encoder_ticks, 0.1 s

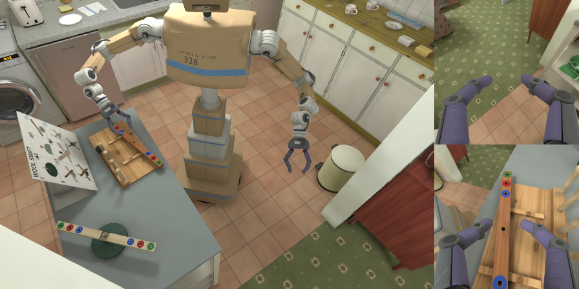R joints 4 65 -7 96 -62 17 124, 373 -350 130, 36 68 -65, 88 -47 0, 41, tips 0 -29 146, 0 28 147. L joints -17 46 18 110 -34 -35 153, 437 502 127, 79 10 -61, 12 -99 0, 42, tips 0 30 146, 0 -29 146. Torso joints 610. Base. Camera 1094 253 1100, -59 -11 -80, -20 98 1
2097,2789,1967,3141,1345,2237,3461,41,0,-29,146,0,28,147,1858,2572,2251,3296,1656,1649,3788,42,0,30,146,0,-29,146,610,0,0,2048

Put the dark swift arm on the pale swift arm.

2078,2793,1964,3132,1352,2232,3442,41,0,-29,146,0,29,147,1858,2572,2251,3297,1656,1648,3788,33,0,26,146,0,-24,146,610,0,0,2048
